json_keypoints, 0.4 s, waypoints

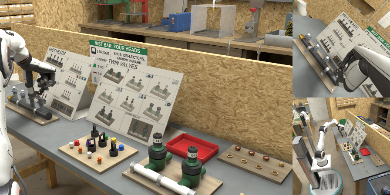R 430 682 120, 4 2 -100, 87 50 5, 4, tips 24 48 155, 25 84 157, 9 62 97, -14 58 86, -30 57 78. Base. Camera -15 -604 581, 59 73 -35, 77 -63 0
{"arm": {"points": [424.6, 679.6, 239.9, 419.5, 675.7, 119.5, 440.0, 687.5, 120.6], "thumb": [24.1, 48.1, 154.5], "index": [25.3, 84.1, 156.5], "middle": [9.1, 62.0, 97.5], "ring": [-13.7, 58.2, 85.9], "little": [-30.5, 57.2, 77.8]}, "base": [0.0, 0.0, 0.000]}

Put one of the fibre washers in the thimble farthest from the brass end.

{"arm": {"points": [425.3, 681.5, 234.7, 421.2, 679.7, 114.3, 439.2, 690.0, 115.4], "thumb": [24.1, 49.7, 153.8], "index": [25.1, 82.3, 155.7], "middle": [9.0, 62.1, 97.4], "ring": [-13.8, 58.4, 85.6], "little": [-30.1, 57.1, 77.7]}, "base": [0.1, 0.1, 0.000]}
